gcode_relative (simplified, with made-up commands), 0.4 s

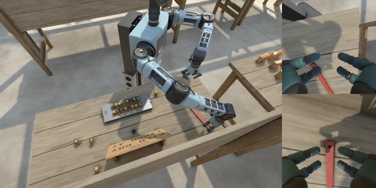R 599 -284 890, 0 0 -100, -58 -81 0, 35, tips 19 -25 110, 19 26 110, -19 26 110, -19 -26 110. L 372 10 955, 0 1 -100, 86 52 1, 35, tips 19 26 110, 19 -26 110, -19 -26 110, -19 26 110. Base. Camera 323 -768 1791, -23 49 -84, 91 41 -1

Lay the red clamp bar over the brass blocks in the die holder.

T1 G91 G1 X-0.1 Y-0.1 Z-0.3 A0.2 B0.2 C-0.1 S35.0
T2 G91 G1 X-0.8 Y-84.0 Z-7.7 A0.0 B0.0 C14.9 S34.8
